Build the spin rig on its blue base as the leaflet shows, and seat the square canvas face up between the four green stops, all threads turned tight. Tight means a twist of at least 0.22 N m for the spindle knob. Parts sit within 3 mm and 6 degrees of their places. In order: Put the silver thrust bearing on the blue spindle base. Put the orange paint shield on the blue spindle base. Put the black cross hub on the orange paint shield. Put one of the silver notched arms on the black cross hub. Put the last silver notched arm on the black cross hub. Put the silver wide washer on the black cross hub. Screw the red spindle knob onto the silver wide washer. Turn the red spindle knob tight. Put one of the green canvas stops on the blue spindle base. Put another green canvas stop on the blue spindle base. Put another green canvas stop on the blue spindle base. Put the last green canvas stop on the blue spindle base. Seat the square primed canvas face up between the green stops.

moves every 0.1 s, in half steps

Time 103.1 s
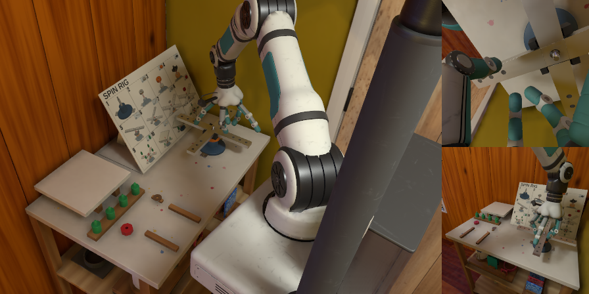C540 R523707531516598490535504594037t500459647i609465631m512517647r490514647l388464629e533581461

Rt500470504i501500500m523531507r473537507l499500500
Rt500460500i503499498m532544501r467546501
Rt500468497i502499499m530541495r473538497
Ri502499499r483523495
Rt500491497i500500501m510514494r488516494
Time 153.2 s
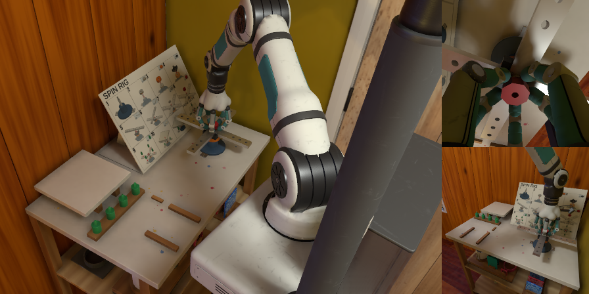C540 R509713536500600500549500413033t500476646i524492647m514519646r485520646l476493646e531584462

Ri504498500m502503500r498503500l497498500
hold
Ri502500500
Rt500499500m501501500r500501500
Rr500501500
R501498498500484500500
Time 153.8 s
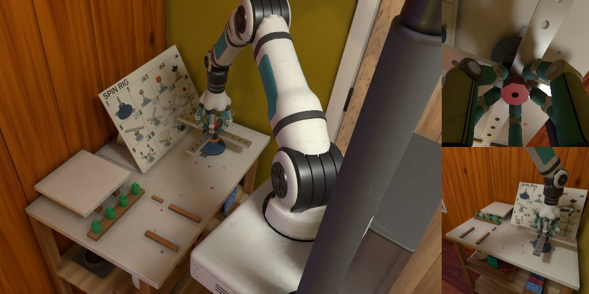C540 R509713536500600500550500413040t500472646i527491647m516523646r483523646l473491646e531584462

R501498498500444500500l499500500
R501498498500410500500
R501498498500394500500
R501498498500392500500
R501498498502392501500
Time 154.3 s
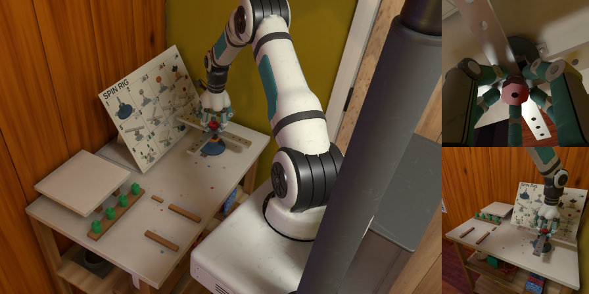C540 R509714536500600500598500480041t500472646i527491647m517523646r483523646l472491646e531584462

R501498498502392501500
R501496498500392500500
R501496498500392500500
R501498498500392500500
R501498496500394500500
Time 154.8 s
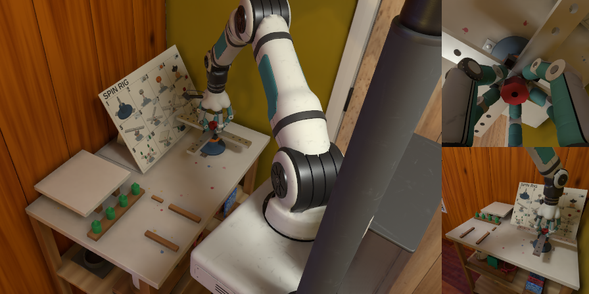C540 R509713536500600500570500571041t500472646i527491647m517523646r483523646l472491646e531584462

R501498496500394500500
R501498498500392500500
R501498498500392500500
R501498498500392500500
R501498498500392500500
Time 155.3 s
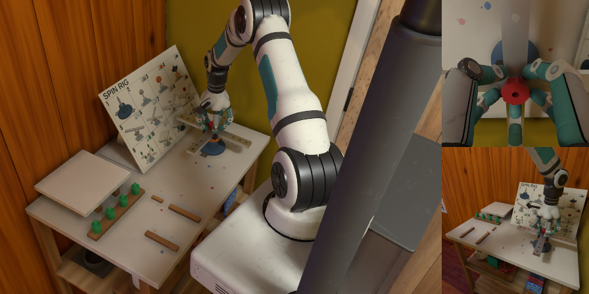C540 R509713536500600500489500599041t500472646i527491647m517523646r483523646l472491646e531584462

R501498498500392500500
R501498498500392500500
R501498498500392500500
R501498498500394500500
R501498498500394500500
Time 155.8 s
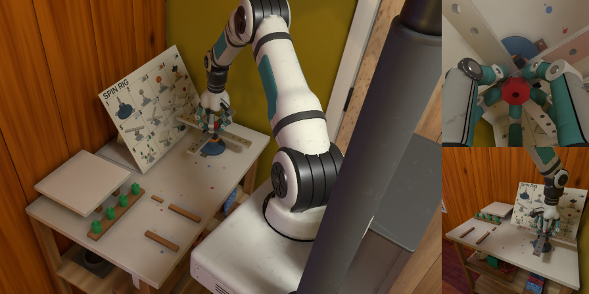C540 R509713536500600499407500537041t500472646i527491647m517523646r483523646l472491646e531584462

R501498498502392501500
R501498498502392501500
R501496498500392500500
R501496498500392500500
R501498498500392500500
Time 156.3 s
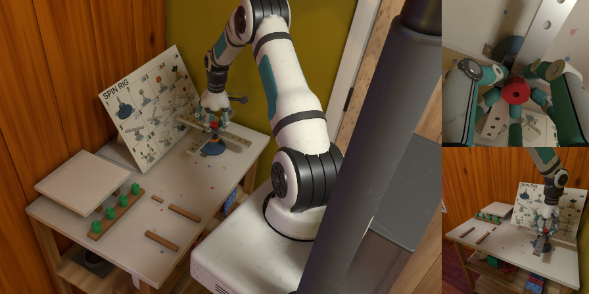C540 R509713536500600500419500442041t500472646i527491647m517523646r483523646l472491646e531584462

R501498496500392500500
R501498496500392500500
R501498498502392501500
R501498498502398501500
R501498498500432500500
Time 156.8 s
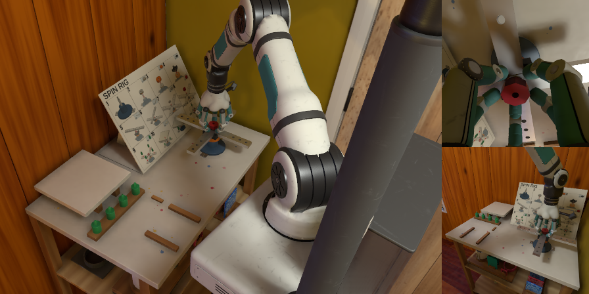C540 R509713536500600500499500400041t500472646i527491647m517523646r483523646l472491646e531584462

hold
hold
hold
Rt500503500i497501499m499499500r501498500l502501500
Rt500506500i495502499m497496500r503495500l506502500
Rt500504500i495502500m495493501r504495500l509503500
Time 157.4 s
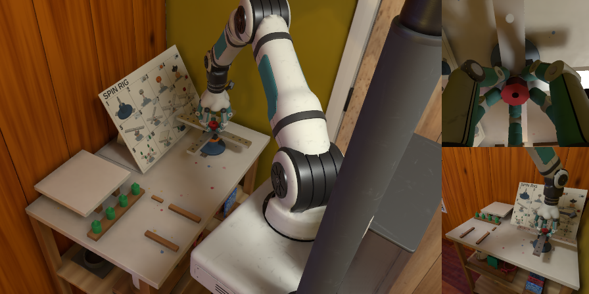C540 R509713536500600500504500400035t500475646i524492646m515521646r485521647l475492646e531584462

Rt500504500m498497500l504501500
Rt500499500i496501500m500501500r500501500l505501500
R501498498i495502500r500501500l500500499
Rt500509496i489504495m491488494r508489494l513504494
Rt500519490i477508485m484477485r516478485l525508484
Rt500520489i474508482m483476483r517476483l528509482
Rt500517491i477508485m485479486r515479486l525508485
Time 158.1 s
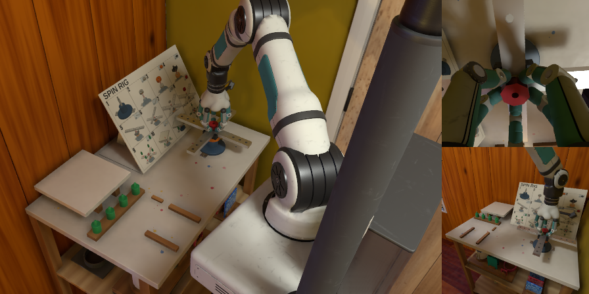C540 R509714536500600500504500400029t500477646i520493646m512518646r487519646l479493646e531584462

R501496498502520501500i478508486
R501496498502560501500m486479486r514479486
R501496498500592500500
R501496498500606500500t500518490i477509484m484478484r514478484l526508483
R501496498500608500500t500521488i473511481m482475481r516474481l530509480
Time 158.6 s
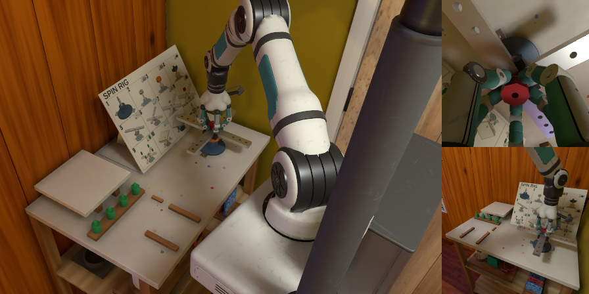C540 R509714536500600500449500414029t500477646i520492646m513518646r488519646l479494646e531584462

R501496498500608500500t500523486i470512477m480473477r518472477l533510476
R501496498500608500500r518471477
R500496500500608500500t500523486l533509476
R500496500500608500500
R500496500500608500500
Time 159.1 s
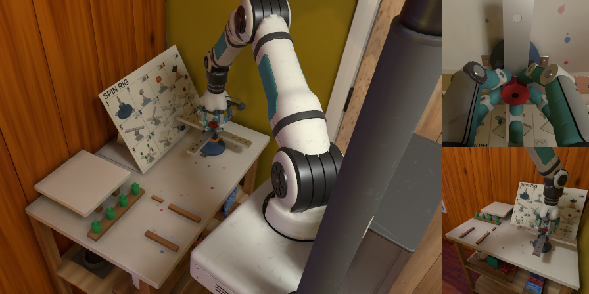C540 R509714536500600500401500486028t500478646i520492646m513517646r488519646l479494646e531584462

R501496498500608500500
R501496498500608500500
R501496498500608500500
R501496498500608500500
R501496498500608500500i471513478m480473477r517471477
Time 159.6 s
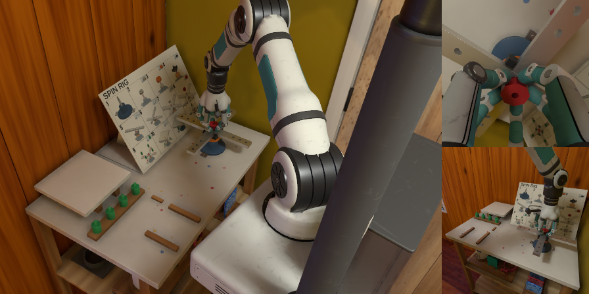C540 R509714536500600500442500581028t500478646i520492646m513517646r488519646l479494646e531584462

R501496498500608500500
R503496499500608500500
R503496499500608500500
R503496499500608500500
R501496498500608500500r516470477l534508476
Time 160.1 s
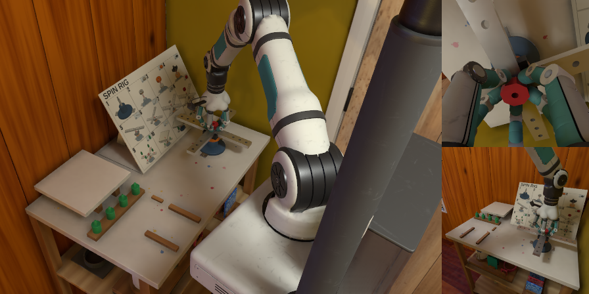C540 R509714536500600500536500593028t500478646i520493646m513517646r488519646l479493646e531584462

R501496498500608500500
R501496498500608500500
R501496496502608501500
R501496496502608501500
R501496496500608500500
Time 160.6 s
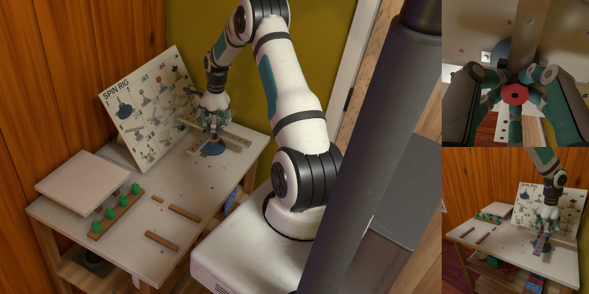C540 R509714536500600500598500521028t500478646i520493646m512518646r487518646l479493646e531584462

R501496498500608500500
R501496498500608500500
R501496496502608501500
R501496498502608501500
R501496498500600500500i472513479m481472477l533510476
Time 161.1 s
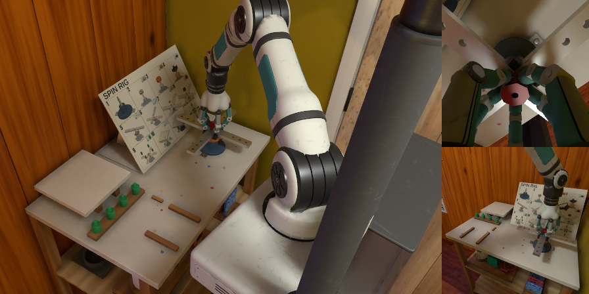C540 R509714536500600500571500430028t500478646i520493646m512518646r487518646l479493646e531584462

R499496497500564500500
hold
Rt500521488i475512482m483474480r514472480l531508479
R501496498500500500500t500522487i473513481m482473478r515471479l532509478
Rt500520489i476512484m484475481r513474482l530508481
Rt500516491i480510487m486479485r512479486l524507485
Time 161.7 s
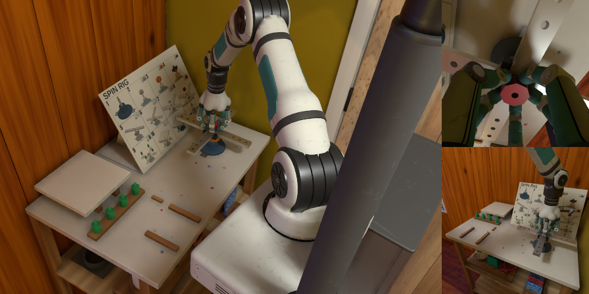C540 R509714536500600500548500412029t500477646i520493646m512518646r487518646l479493646e531584462

Rt500506497i493503496m495492496r504492496l509502496
Rt500499500i501500500m500500501r500500501l501500500
Rm500501500r500501500l499500500
hold
Rt500500499i500500499m500500499r499500499l500500499
Rt500497499i502499499m501501499r498501499l498499499
Rt500496499i503499499m502502499r498502499l497499499
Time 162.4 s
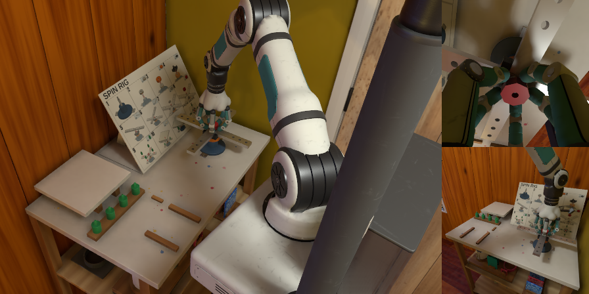C540 R509714536500600500548500412035t500474645i523492646m514520646r485521646l476492646e531584462

Rt500497500m502502499r498502499
Rt500500501m502502500r499502500l498499500
Rt500500501i503500501m502502501r499501501l498499501
hold
R501498498500494500500
R501498498500458500500t500499500
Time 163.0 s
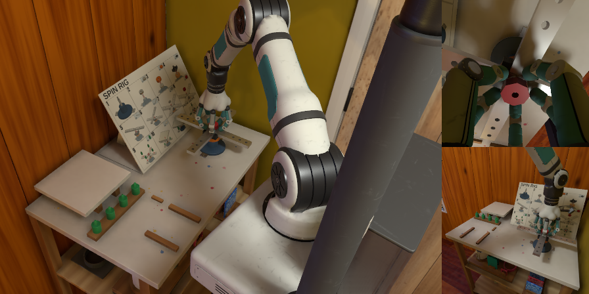C540 R509714536500600500550500413041t500472646i527492646m516523646r483523647l473491646e531584462

R501498498500420500500
R501498496502400501500
R501498496502396501500
R501498498500396500500
R501498498500398500500
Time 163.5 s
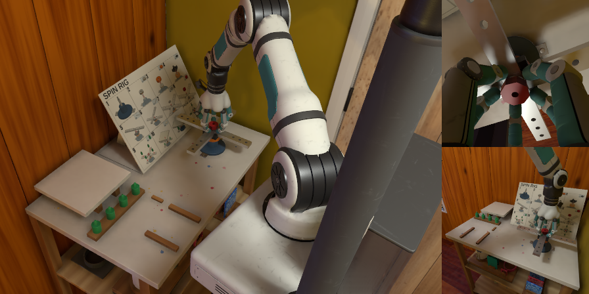C540 R509714536500600500598500480041t500471646i527492646m517523646r483523647l473491647e531584462

R501498498500398500500
R501496498500396500500
R501496498500396500500
R501498498500396500500
R501498498500396500500
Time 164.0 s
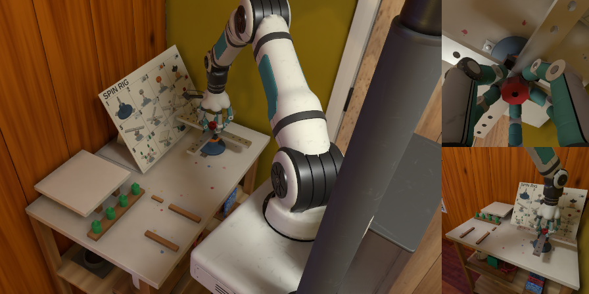C540 R509714536500600500573500568041t500471646i527492646m517523646r483523647l473491647e531584462

R501498498500398500500
R501498498500398500500
R501498498500396500500
R501498498500396500500
R501498498500396500500
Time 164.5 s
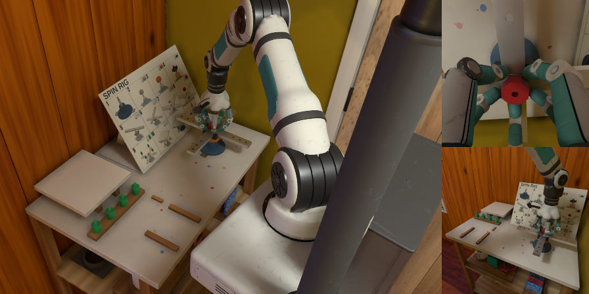C540 R509714536500600500487500599041t500471646i527492646m517523646r483523647l473491647e531584462

R501498498500398500500
R501498498500398500500
R501498498500396500500
R501498496500396500500
R501498496502396501500
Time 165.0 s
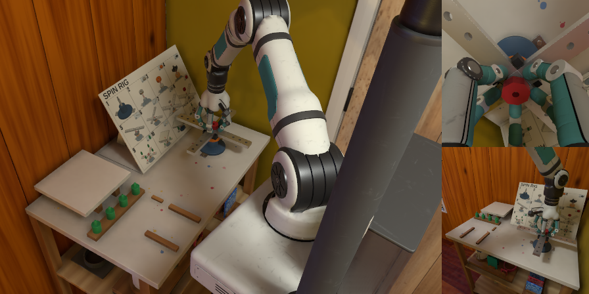C540 R509714536500600499412500547041t500471646i527492646m517523646r483523647l473491647e531584462

R501498498502404501500
R501498498500440500500
R501498498501478498500
hold
R499496497500500500500
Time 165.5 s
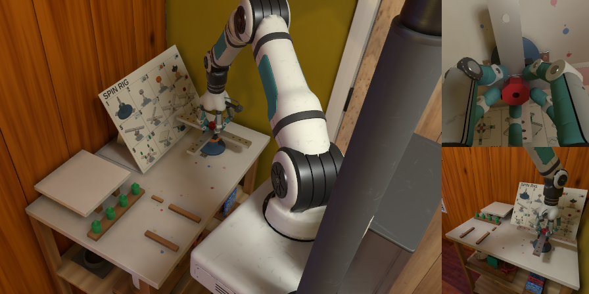C540 R509714536500600500400500502041t500471646i527492646m517523646r483523647l473491647e531584462

hold
R501498498
Rt500501500i499500500m499499500r501498500l501501500
Rt500504500i496501500m497496500r503496500l504502500
Rt500508500r503496500l505502500
Rt500504500i496501500m497496500r503496500l505502500
